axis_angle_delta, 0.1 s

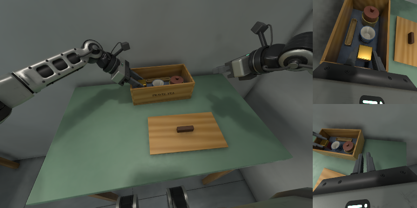R 473 -295 158, 71 29 -64, 37 -93 0, 10. L 544 -6 76, 1 -71 -71, -100 -1 0, 40. Base. Head -9 49. Camera 117 -12 417, 65 -10 -75, -15 -99 0

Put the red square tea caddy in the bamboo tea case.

right position: 0.0 0.0 0.0
left position: 0.0 0.0 0.0; gripper: 5.0
base: 0.0 0.0 0.0
